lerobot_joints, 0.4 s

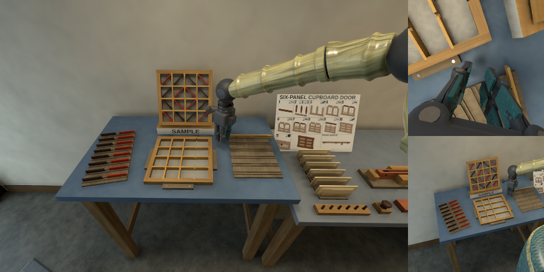R joints 120 16 50 92 121 61 0, 807 15 68, 0 1 -100, 85 -53 0, 26. Torso joints 592. Base. Camera 172 12 603, 76 11 -64, 14 -99 0
{"j1.pos": 120.3, "j2.pos": 15.7, "j3.pos": 49.7, "j4.pos": 92.4, "j5.pos": 120.8, "j6.pos": 60.5, "j7.pos": 0.1, "grip.pos": 23, "t1.pos": 592.0, "forward.pos": 0.0, "left.pos": 0.0, "turn_left.pos": 0.0}

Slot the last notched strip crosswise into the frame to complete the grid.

{"j1.pos": 117.7, "j2.pos": 20.8, "j3.pos": 51.3, "j4.pos": 89.5, "j5.pos": 117.6, "j6.pos": 64.0, "j7.pos": -21.1, "grip.pos": 23, "t1.pos": 591.9, "forward.pos": 0.0, "left.pos": 0.2, "turn_left.pos": 0.0}
